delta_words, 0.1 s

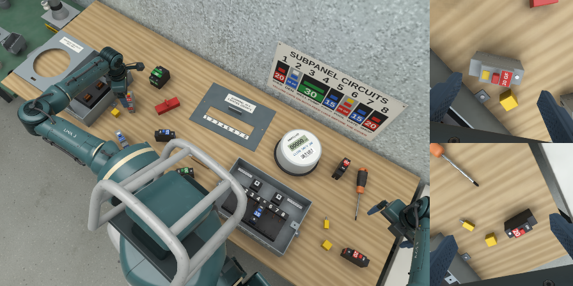R 518 955 169, 0 100 0, 62 0 -78, 110. L -335 1057 697, -1 100 -1, 12 -1 -99, 90. Base. Camera 1977, 1 91 42, 100 -1 0

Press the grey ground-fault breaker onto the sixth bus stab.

R right 0 L right 1 down 5 away 2 tipaway 0
